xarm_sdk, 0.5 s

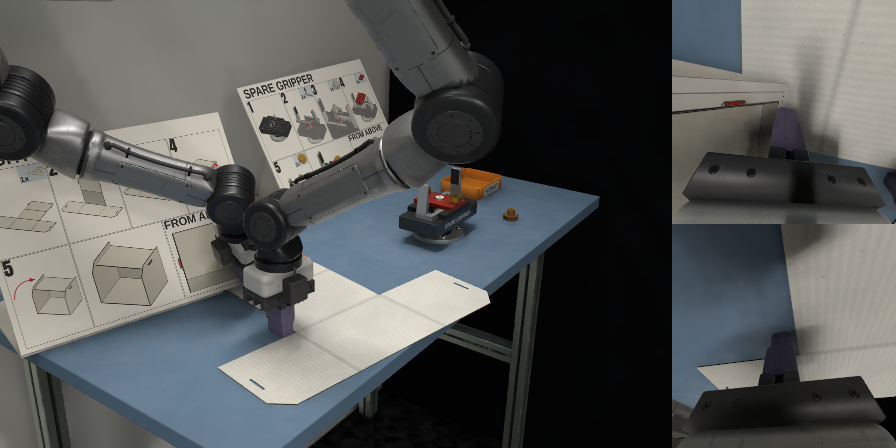R 259 -179 12, 0 0 -100, 82 -57 0, 0. L 393 -87 29, 39 1 -92, -61 -74 -26, 0. Base. Camera -692 -475 584, 90 20 -38, 21 -98 0
right.set_servo_cartesian([259.4, -179.3, 12.0, -179.9, 0.0, 55.1])
right.set_gripper_position(0)
left.set_servo_cartesian([393.2, -86.7, 28.8, -164.1, -16.6, -44.1])
left.set_gripper_position(0)
base.move(0.0, 0.0, 0.0)

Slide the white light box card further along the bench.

right.set_servo_cartesian([251.6, -188.3, 8.0, -179.8, 1.0, 54.9])
left.set_servo_cartesian([396.0, -83.6, 27.5, -163.8, -16.5, -44.2])
left.set_gripper_position(3)
